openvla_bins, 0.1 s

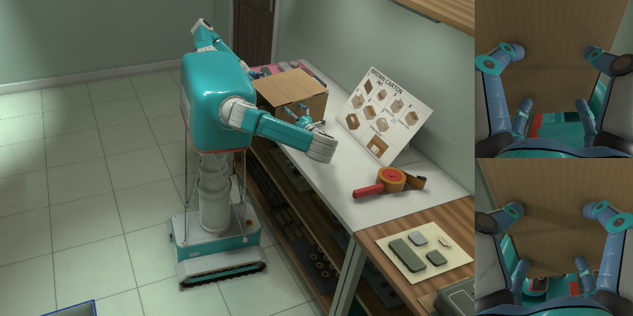R 248 -195 1861, -43 -58 69, -65 73 21, 87, tips 0 -51 123, 50 0 123, 0 50 123, -57 0 123. L 115 -358 2083, 44 57 -70, 65 -74 -19, 86, tips 0 49 123, 50 0 123, 0 -50 123, -50 0 123. Base. Camera 1112, 2 -79 -61

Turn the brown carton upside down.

128 128 128 128 128 128 164 128 130 128 124 128 128 128 124 128 129 128 128 128 128 128 128 128 128 173 128 128 128 128 128 128 128 128 128 128 128 128 128 128 128
